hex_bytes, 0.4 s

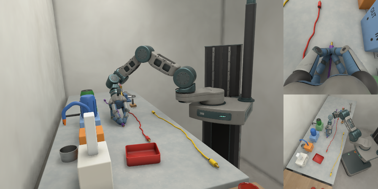R -127 368 1054, 23 73 -64, -84 48 25, 6, tips 0 -9 158, 11 0 158, 0 16 156, -15 0 155. Base. Camera 391, -1 21 98, 100 6 0

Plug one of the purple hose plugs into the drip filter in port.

8F86C76EA7818808BFFFF8008167F47DF8007FE8007DD7FB81A800800800800800
